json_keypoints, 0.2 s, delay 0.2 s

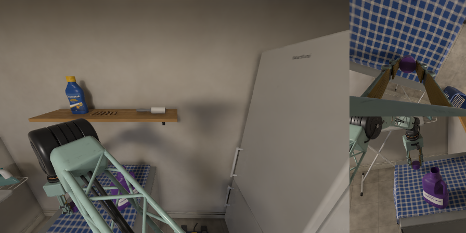R 564 844 82, 0 0 -100, -98 -18 0, 57. Camera 73 209 850, 94 0 -34, 0 -100 0
{"arm": {"points": [563.8, 843.9, 201.6, 601.8, 851.0, 81.7, 526.3, 837.4, 81.4]}}

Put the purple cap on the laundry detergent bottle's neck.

{"arm": {"points": [564.0, 844.6, 211.7, 597.1, 850.3, 91.7, 531.1, 838.3, 91.7]}}
